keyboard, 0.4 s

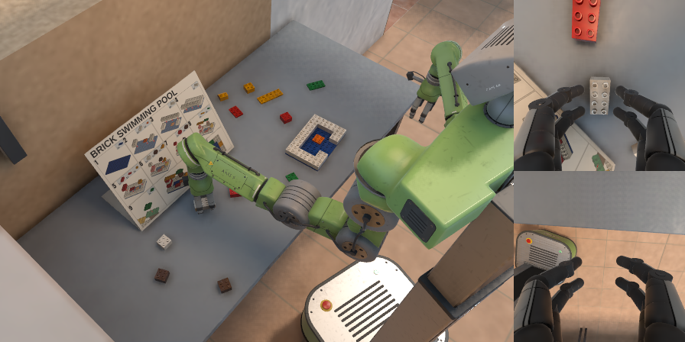R 569 1179 1058, 0 100 0, 57 0 82, 50, tips 19 -33 147, 18 33 147, -18 33 147, -18 -33 146. L -159 1215 726, 0 100 0, 25 0 -97, 44, tips 19 30 146, 18 -30 147, -18 -30 147, -18 30 147. Base. Camera 1249, 0 82 57, 100 0 0

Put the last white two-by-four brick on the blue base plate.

L> f11
